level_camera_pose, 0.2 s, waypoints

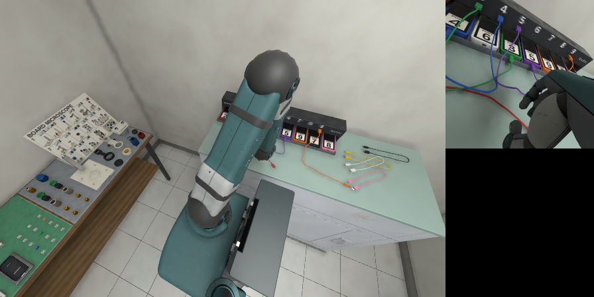R 212 731 466, -8 99 10, 76 0 65, 12, tips 17 28 106, 17 67 108, 7 43 74. Base. Head -66 55. Camera 784, 0 82 57, 100 0 0
R553683367492599510576500565012t500500500i500500500m500500500 B500500500 E500500

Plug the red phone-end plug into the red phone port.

R553683366492599510577500564012t500499501m500500499 B518499398
